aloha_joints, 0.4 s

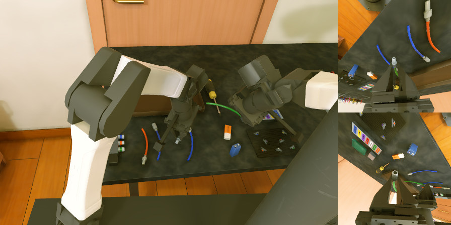R joints 37 -9 122 35 107 -12, 348 -152 158, 58 8 -81, -60 72 -35, 13. L joints 40 22 104 36 92 11, 355 45 67, 26 -19 -95, 49 87 -4, 12. Camera -144 144 701, 69 -8 -72, -5 -100 6
[0.702, 0.380, 1.809, 0.626, 1.599, 0.196, 0.17, 0.654, -0.148, 2.125, 0.603, 1.861, -0.217, 0.17]

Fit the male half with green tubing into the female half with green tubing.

[0.658, 0.317, 1.807, 0.652, 1.444, 0.056, 0.10, 0.745, -0.204, 2.308, 0.383, 1.943, -0.433, 0.11]
